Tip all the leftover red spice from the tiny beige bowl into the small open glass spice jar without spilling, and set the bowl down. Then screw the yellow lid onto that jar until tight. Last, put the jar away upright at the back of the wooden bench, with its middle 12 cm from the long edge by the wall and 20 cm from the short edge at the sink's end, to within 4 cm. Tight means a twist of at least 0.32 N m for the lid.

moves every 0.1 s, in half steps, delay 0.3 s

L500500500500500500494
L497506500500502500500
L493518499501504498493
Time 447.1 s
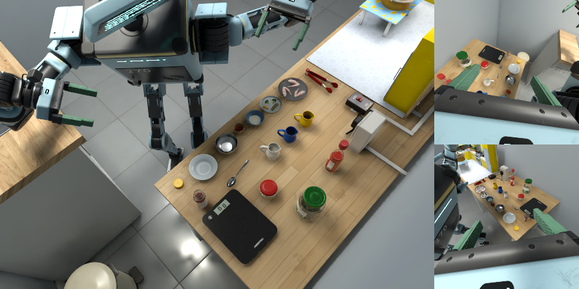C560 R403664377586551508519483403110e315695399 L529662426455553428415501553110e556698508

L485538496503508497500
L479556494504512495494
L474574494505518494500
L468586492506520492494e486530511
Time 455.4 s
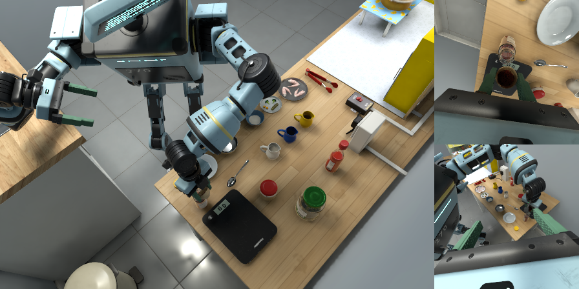C560 R403664377586551508519483403110e315695399 L469739340517597486562500579042e516662396

hold
L497502497500500497500
L494504495497500495500
L492506494492500491500
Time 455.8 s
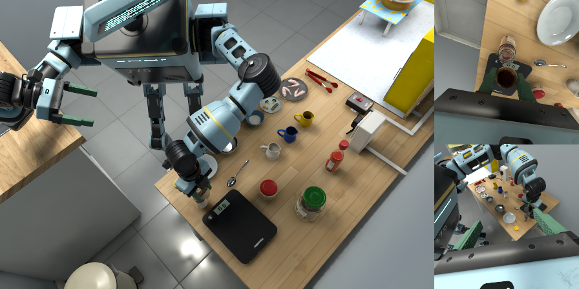C560 R403664377586551508519483403110e315695399 L469739340517598486562500579042e516662396

L494506495490500487500
L494504498486500483500
L497504500482500480500e468482495
L499502502484500479500
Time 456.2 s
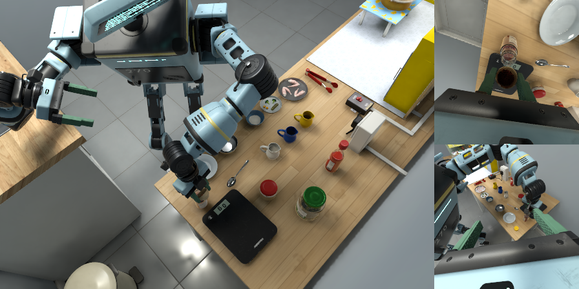C560 R403664377586551508519483403110e315695399 L468740339521596483562500579042e514662395

L499502502484500479500e474500491
L499500502485500480500e480514489
L499500502487500481500
L499500502487500484500
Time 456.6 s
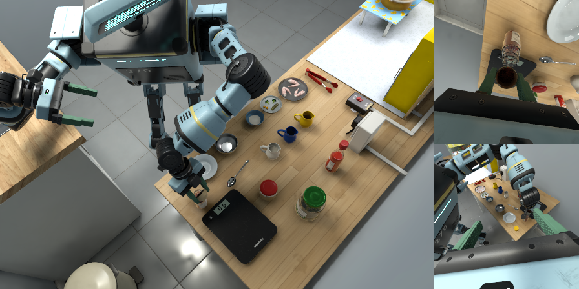C560 R403664377586551508519483403110e315695399 L468741339534590473562500579042e507659393

L497498500487500484500
L497500500490500487500
L499500502493500489500
L502500501494500492500
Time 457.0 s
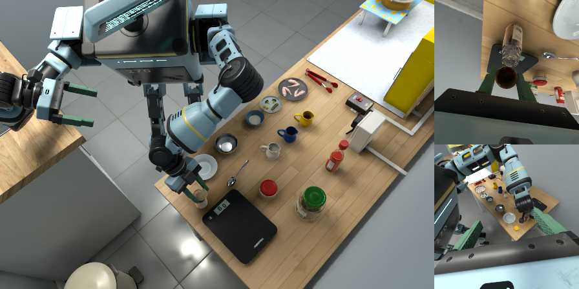C560 R403664377586551508519483403110e315695398 L467741339546581464562500579042e503661391

L500500500494500492500e494510495
L499500502495500493500e498518493
L499500502495500493500e499516494
L500500500497500495500
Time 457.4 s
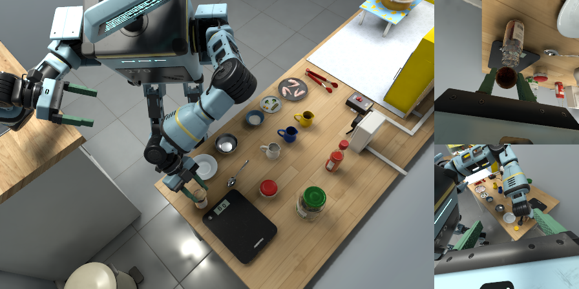C560 R403664377586551508519483403110e315695398 L467741340552575459562500579042e498660390

L498498499495500496500
L499500502495500496500
L499500502495500493500
L500500500495500493500
